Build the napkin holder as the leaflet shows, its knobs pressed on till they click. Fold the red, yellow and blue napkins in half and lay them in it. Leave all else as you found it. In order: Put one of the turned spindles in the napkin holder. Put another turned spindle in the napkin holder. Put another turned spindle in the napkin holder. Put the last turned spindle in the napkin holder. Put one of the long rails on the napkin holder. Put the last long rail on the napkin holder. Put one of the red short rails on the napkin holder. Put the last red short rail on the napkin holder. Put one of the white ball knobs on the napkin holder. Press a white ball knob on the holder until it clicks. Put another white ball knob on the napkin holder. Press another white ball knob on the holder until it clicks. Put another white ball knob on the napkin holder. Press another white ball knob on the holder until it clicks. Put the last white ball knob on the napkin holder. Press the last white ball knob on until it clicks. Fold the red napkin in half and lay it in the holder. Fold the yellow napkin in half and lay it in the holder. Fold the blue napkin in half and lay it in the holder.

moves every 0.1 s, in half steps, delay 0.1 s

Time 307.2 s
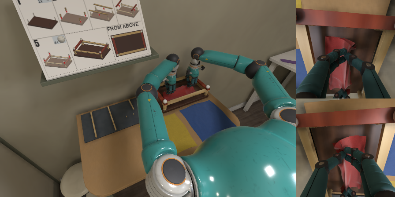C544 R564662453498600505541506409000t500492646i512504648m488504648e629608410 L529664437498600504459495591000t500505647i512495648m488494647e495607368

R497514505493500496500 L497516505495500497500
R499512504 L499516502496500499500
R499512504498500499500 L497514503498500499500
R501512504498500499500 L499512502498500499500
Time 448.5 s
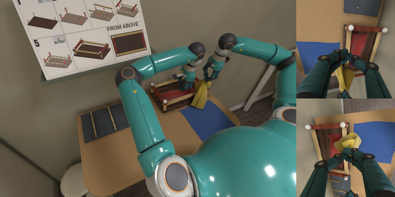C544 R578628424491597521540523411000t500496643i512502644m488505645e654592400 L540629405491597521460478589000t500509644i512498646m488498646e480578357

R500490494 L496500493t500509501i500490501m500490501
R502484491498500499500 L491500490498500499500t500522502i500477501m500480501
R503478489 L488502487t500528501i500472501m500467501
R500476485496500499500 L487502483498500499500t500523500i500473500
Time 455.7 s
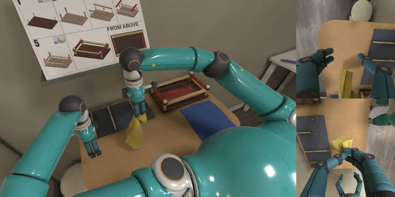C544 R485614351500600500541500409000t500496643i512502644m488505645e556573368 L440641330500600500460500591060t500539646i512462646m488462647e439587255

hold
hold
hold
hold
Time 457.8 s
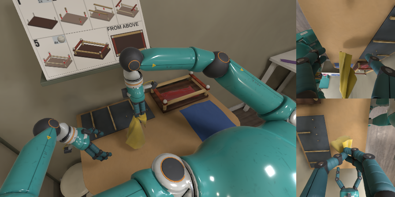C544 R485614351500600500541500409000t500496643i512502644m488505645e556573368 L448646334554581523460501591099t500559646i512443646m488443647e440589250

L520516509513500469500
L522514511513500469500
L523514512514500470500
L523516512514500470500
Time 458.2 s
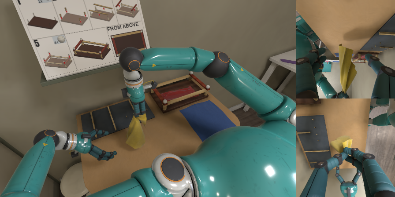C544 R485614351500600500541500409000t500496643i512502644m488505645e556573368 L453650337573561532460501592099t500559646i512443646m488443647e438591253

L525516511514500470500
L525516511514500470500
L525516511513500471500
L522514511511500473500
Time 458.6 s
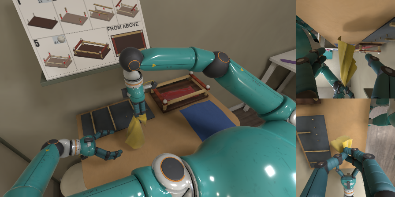C544 R485614351500600500541500409000t500496643i512502644m488505645e556573368 L459652340584540537460500592099t500559646i512443646m488442647e435592259

L519512510507498481500
L518510509505498488500
L522508508
L522506508
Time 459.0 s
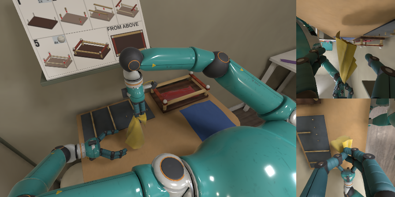C544 R485614351500600500541500409000t500496643i512502644m488505645e556573368 L463654342588526540459500591099t500559646i512443646m488442647e433593264

L522506508
L523508509
L523508512
L523506512
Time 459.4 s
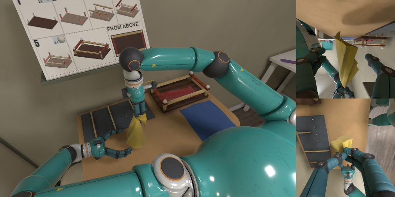C544 R485614351500600500541500409000t500496643i512502644m488505645e556573368 L468656344588526540459500591099t500559646i512443646m488442647e433593265

L523506509
L523506509
L523508509
L525506511
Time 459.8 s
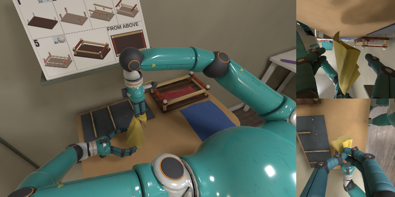C544 R485614351500600500541500409000t500496643i512502644m488505645e556573368 L472657346588526540459500591099t500559646i512443646m488442647e432593267

L522506511
L518506509
L511504504
hold
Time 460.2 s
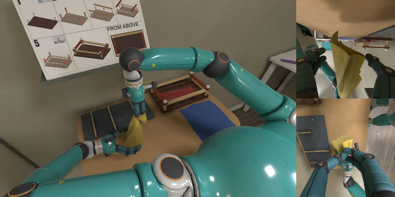C544 R485614351500600500541500409000t500496643i512502644m488505645e556573368 L478659348588526540459500591099t500559646i512443646m488442647e432594269

hold
hold
L497496500500500503500t500489500i500509500m500507500
L496492498497500505500t500486500i500512500m500511500
L495490497496500508500i500512500m500511500
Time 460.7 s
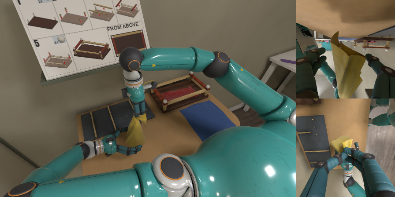C544 R485614351500600500541500409000t500496643i512502644m488505645e556573368 L477658348588527540459500591091t500554646i512446646m488445647e432593268

L495490497496500508500i500512500m500511500
L496490495498500507500i500512500m500511500
L495490494498500507500t500498500i500512500m500511500
L495490497496500508500t500495500i500512500m500512500
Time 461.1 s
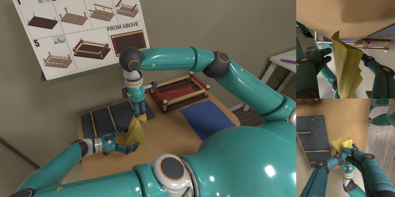C544 R485614351500600500541500409000t500496643i512502644m488505645e556573368 L476656347586533539459500591068t500545646i512461646m488459647e434592263

L495492497495500507500t500492500i500512500m500512500
Lt500489500i500512500m500513500
Lt500488500i500512500m500513500
Lt500488500i500512500m500513500
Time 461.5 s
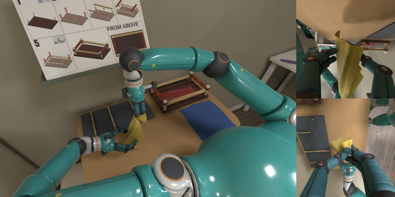C544 R485614351500600500541500409000t500496643i512502644m488505645e556573368 L475655346585538538459500591045t500536646i512475647m488473647e434592262

Lt500488500i500505500m500506500
Lt500487500i500505500m500506500
Lt500497499m500503499
Lt500494498i500508499m500509498
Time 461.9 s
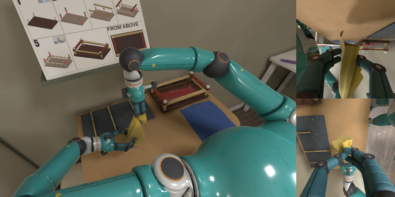C544 R485614351500600500541500409000t500496643i512502644m488505645e556573368 L475655346585537538459500591024t500523646i512482647m488481647e434592262

Lt500490496i500512497m500513496
Lt500488496i500512496m500512496
Lt500491497m500509497
Lt500495499i500505499m500505499
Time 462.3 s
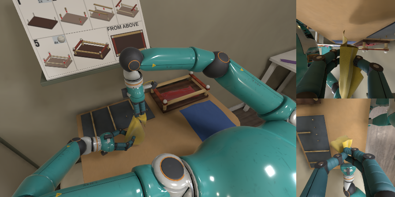C544 R485614351500600500541500409000t500496643i512502644m488505645e556573368 L475655346585537538459500591000t500512642i512494644m488494643e434592262

Lt500500501i500501501m500501501
Lt500503502i500499502m500499502
hold
hold
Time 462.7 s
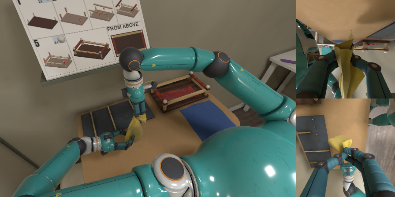C544 R485614351500600500541500409000t500496643i512502644m488505645e556573368 L475655346585537538459500591000t500512643i512495645m488495645e434592262

Lt500502501i500499501m500499501
Lt500502501i500499501
Lt500502501i500499501m500499501
Lt500502501
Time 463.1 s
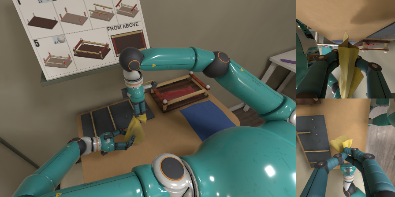C544 R485614351500600500541500409000t500496643i512502644m488505645e556573368 L475655346585537538459500591002t500514644i512494646m488494646e434592262

hold
hold
hold
hold
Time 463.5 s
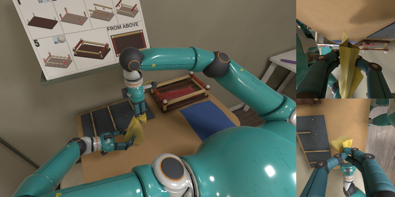C544 R485614351500600500541500409000t500496643i512502644m488505645e556573368 L475655346585537538459500591005t500515645i512494646m488494646e434592262

hold
hold
hold
hold
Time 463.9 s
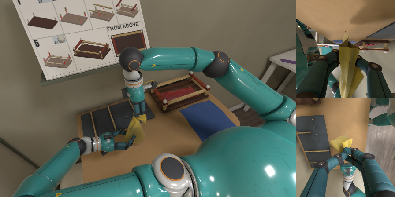C544 R485614351500600500541500409000t500496643i512502644m488505645e556573368 L475655346585537538459500591005t500515645i512494646m488494646e434592262

hold
Li500499500
hold
hold
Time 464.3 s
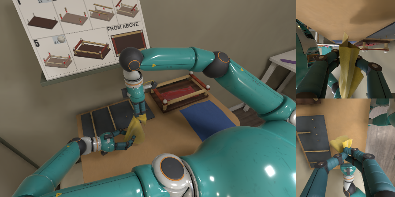C544 R485614351500600500541500409000t500496643i512502644m488505645e556573368 L475655346585537538459500591005t500515645i512493646m488494646e434592262

hold
L496498498
L492496496
L492496496500500503500
L492496496
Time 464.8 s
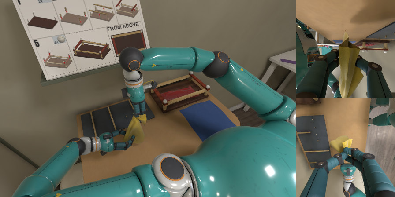C544 R485614351500600500541500409000t500496643i512502644m488505645e556573368 L475655346585537538459500591005t500515645i512493646m488494646e434592261

L492496496
L491496495
L491496495498500501500
L492496496
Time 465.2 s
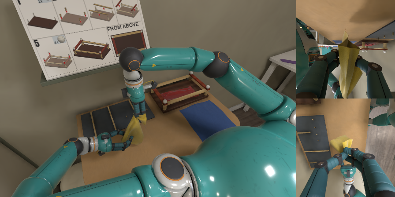C544 R485614351500600500541500409000t500496643i512502644m488505645e556573368 L472654345584539538459500591005t500515645i512493646m488494646e435592260

L492496496498500501500
L491496495
L489496496500500503500
L492496496
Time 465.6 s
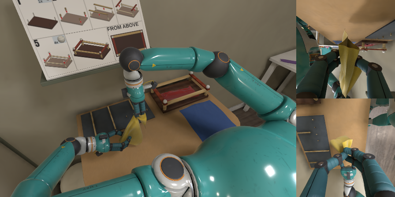C544 R485614351500600500541500409000t500496643i512502644m488505645e556573368 L470653344584540538459501591005t500515645i512493646m488494646e436591259

L496498498
hold
hold
hold
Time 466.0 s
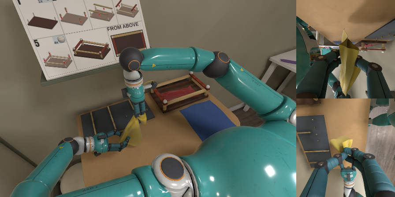C544 R485614351500600500541500409000t500496643i512502644m488505645e556573368 L470653344583541538459500591005t500515645i512493646m488494646e436591258

hold
L500498500496500508500
L501498502493500516500
L501498502493500519500e506502485
L500496500493500516500
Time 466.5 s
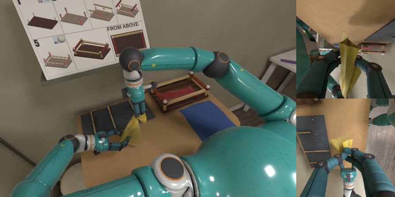C544 R485614351500600500541500409000t500496643i512502644m488505645e556573368 L470653344579550536459500591005t500515645i512493646m488494646e437591257

L500496500495500509500
L500500500498500504500
hold
hold
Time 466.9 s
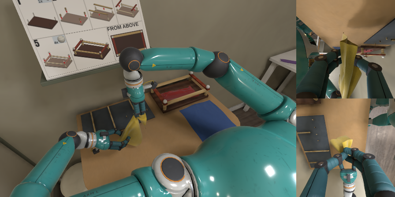C544 R485614351500600500541500409000t500496643i512502644m488505645e556573368 L470652344577554534459500591005t500515645i512493646m488494646e437591256

Lt500499500i500501500m500501500
Lt500495499i500504499m500504499
Lt500491497i500508497m500507497
Lt500489495i500509496m500509496
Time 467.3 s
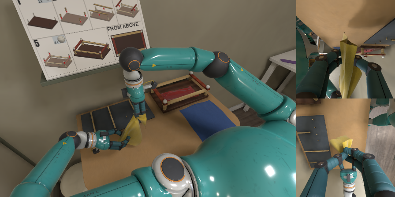C544 R485614351500600500541500409000t500496643i512502644m488505645e556573368 L470652344577554534459500591001t500513644i512495646m488495646e437591256

Lt500491496i500508497
Lm500507497
hold
hold
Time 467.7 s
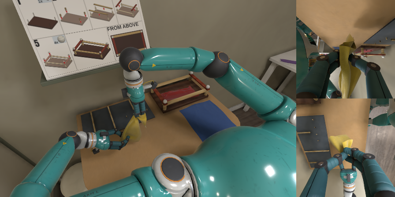C544 R485614351500600500541500409000t500496643i512502644m488505645e556573368 L470652344577554534459500591000t500510643i512498645m488498645e437591256

hold
hold
hold
hold
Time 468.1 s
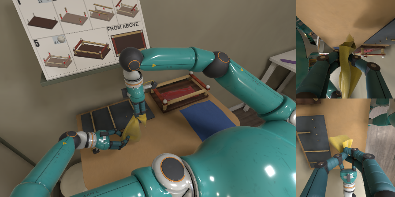C544 R485614351500600500541500409000t500496643i512502644m488505645e556573368 L470652344577554534459500591000t500510644i512498645m488498645e437591256

hold
hold
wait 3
R503500500 L501500502
R504500502 L503500500498500501500
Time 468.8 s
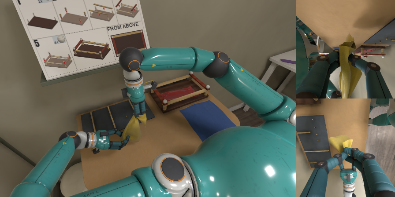C544 R485614351500600500541500409000t500496643i512502644m488505645e556573368 L470652344577554534459500591000t500510644i512498645m488498645e437591256

R508500504 L506498501498500504500
R512500505 L507496502497500505500
R516500507499500498500 L509496505498500507500
R519502510 L511496507498500507500
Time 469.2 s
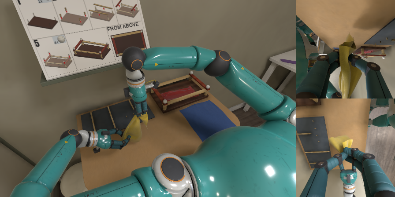C544 R487614352500600500541500409000t500496643i512502644m488505645e558572370 L471652344575557533459500591000t500510644i512498645m488498645e437591256

R523502512 L514494507496500508500
R526502512 L516494507495500509500
R530502514 L519492507495500512500
R534504516 L520492509493500514500
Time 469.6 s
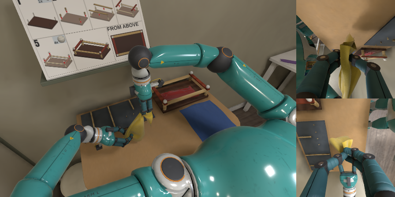C544 R493615355500600500541500409000t500496643i512502644m488505645e563572377 L474651346570564531459500591000t500510644i512498645m488498645e437590256

R535506517 L522492511493500514500
R537506519 L522492511493500516500
R539506519 L525490511493500516500
R542508520e541496531 L526490512493500516500
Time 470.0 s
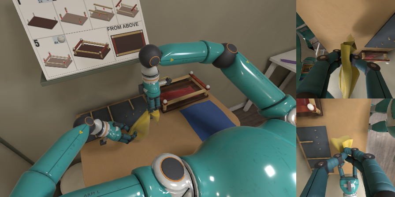C544 R501616359500600500540500409000t500496643i512502644m488505645e571572384 L479649348562574527459500591000t500510644i512498645m488498645e436589259

R542508520 L526490512491500518500
R542510520 L527490511491500518500
R543512521 L529488513493500519500
R542512522 L530488514493500519500
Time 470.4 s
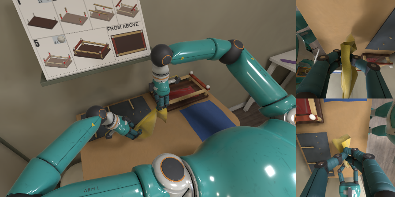C544 R510618363500600500540500409000t500496643i512502644m488505645e577572389 L484648350552582523459500591000t500510644i512498645m488498645e434589264

R541510521 L530490514491500518500
R541512521 L529490513491500518500
R539514519 L529490513493500519500
R539514519 L529492513493500519500
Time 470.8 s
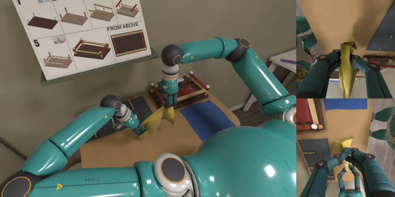C544 R520621368500600500540500409000t500496643i512502644m488505645e588574396 L490645353538591517459500591000t500510644i512498645m488498645e431588278

R538514518 L529492513491500518500
R535512517 L527492511491500518500
R532514517 L526492512491500518500e505486569
R531514516 L525492511492500515500e510484565
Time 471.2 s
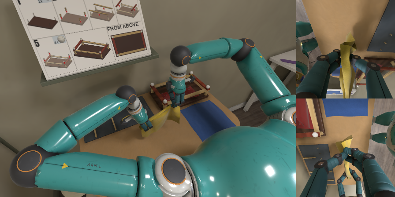C544 R527624372500600500540500409000t500496643i512502644m488505645e596576400 L496644356525596511459500591000t500510643i512498645m488498645e431587293

R529512513 L522492511493500514500e513484559
R526512512 L520494509493500514500
R523512512 L519494507495500512500
R520510512 L516496507495500512500
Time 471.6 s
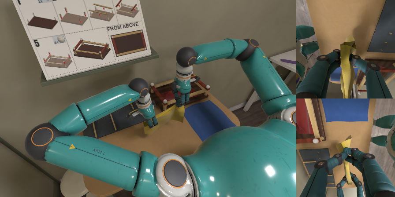C544 R533627375500600500540500408000t500496643i512502644m488505645e602577402 L500642358515599507459500591000t500510643i512498645m488498645e434584305

R516508507 L515496506496500511500
R514508507 L514496507496500508500
R512506505 L511496504497500505500
R509504505 L508498504497500505500
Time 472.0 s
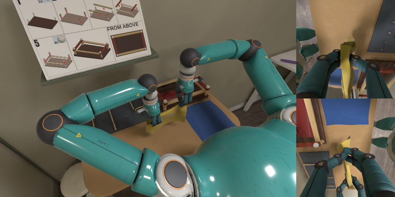C544 R536628376500600500540500408000t500496643i512502644m488505645e605578403 L502641359509600504459500591000t500510643i512498645m488498645e436582311

R505504503 L504498502
R504502502 L504500502
hold
R500500500 L500500500
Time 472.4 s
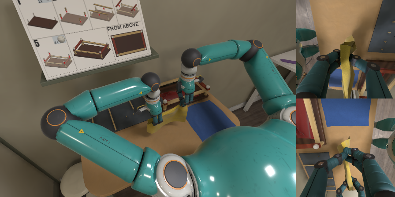C544 R537629377500600500540500408000t500496643i512502644m488505645e607579404 L503641360507600503459500591000t500510643i512498645m488498645e438581314

hold
hold
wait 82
E486500
E459499
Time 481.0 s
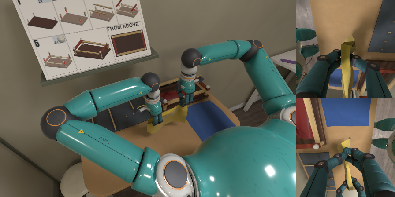C544 R537629377500600500540500408000t500496643i512502644m488505645e606579404 L503641360507600503459500591000t500510643i512498645m488498645e438581314

E424499
E393498
E374498
L500500500499500502500 E368497
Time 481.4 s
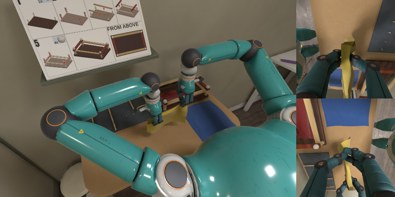C544 R537629377500600500540500408000t500496643i512502644m488505645e606579404 L503641360507600503459500591000t500510643i512498645m488498645e438581314

E378498
E402498
E437499
hold
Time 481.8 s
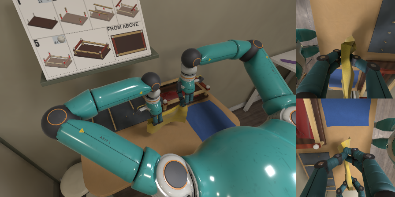C544 R537629377500600500540500408000t500496643i512502644m488505645e606579404 L503641360506600502459500591000t500510643i512498645m488498645e438581315

hold
hold
hold
hold
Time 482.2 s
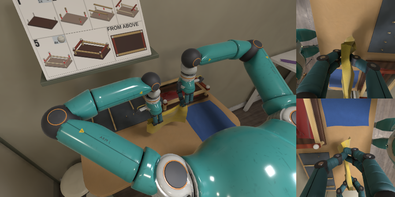C544 R537629377500600500540500408000t500496643i512502644m488505645e606579404 L503641360506600503459500591000t500510643i512498645m488498645e438581315

hold
R504498504 L504500504
R508498508 L508498508
R514496512 L514496512502500500500
R518496516 L516494516
